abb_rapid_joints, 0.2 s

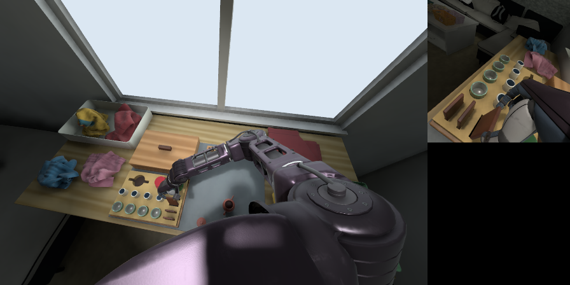R joints 50 19 -99 98 50 -44 29, 306 106 856, -32 1 -95, 44 89 -14, 26, tips 14 11 104, 12 63 105, 5 37 53, -9 36 47, -18 35 43. Torso joints 802. Base. Head -21 57. Camera 116 -26 1509, 50 -19 -84, -35 -94 0
MoveAbsJ [49.7,18.8,-98.5,97.6,50.0,-43.8,29.1], vmax, fine, tool0;
g_MoveTo 26.1;
Set_thumb [13.6,11.5,104.5];
Set_index [12.5,62.8,104.9];
Set_middle [5.3,37.5,52.8];
Set_ring [-8.5,36.4,47.2];
Set_little [-18.3,35.2,43.1];
Set_torso [801.8];
Set_base [0.0,0.0,0.0];
Set_head [-20.6,57.4];

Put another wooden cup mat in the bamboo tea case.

MoveAbsJ [50.2,18.5,-98.8,96.7,52.4,-43.0,27.6], vmax, fine, tool0;
g_MoveTo 11.2;
Set_thumb [14.5,25.5,102.4];
Set_index [14.1,48.6,102.1];
Set_middle [5.3,37.5,52.7];
Set_ring [-8.6,36.6,47.0];
Set_little [-18.0,35.2,43.2];
Set_base [-0.1,0.2,0.0];
Set_head [-20.5,57.4];
